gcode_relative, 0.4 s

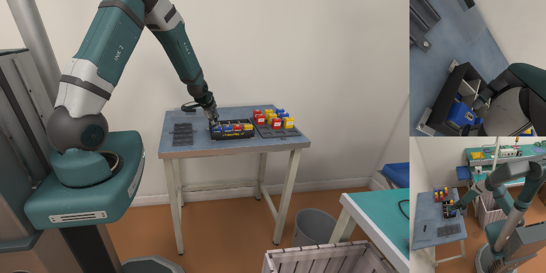R 415 427 68, 32 -11 -94, 25 97 -3, 16, tips 16 25 124, 15 69 125, 6 44 71. Base. Camera 299 -425 497, 6 87 -49, 100 -9 -3

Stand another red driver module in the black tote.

G91 G1 X70.6 Y24.9 Z19.4 A-1.1 B-1.4 C-1.3 S23.2
M100 (thumb) -0.1 -4.7 0.0
M100 (index) 0.0 4.7 0.1
M100 (middle) 0.0 -0.2 2.7
